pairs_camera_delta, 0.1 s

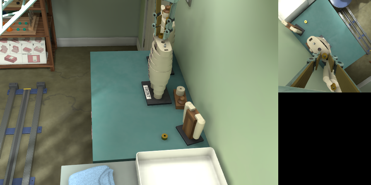R 99 -264 1332, -7 75 66, -78 -46 44, 34. Base. Camera 1010, 7 -75 -66

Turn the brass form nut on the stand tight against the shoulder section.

rotation rx=+0.9 ry=-10.7 rz=-9.5 | base forward=+0 left=+0 turn_left=+0.0
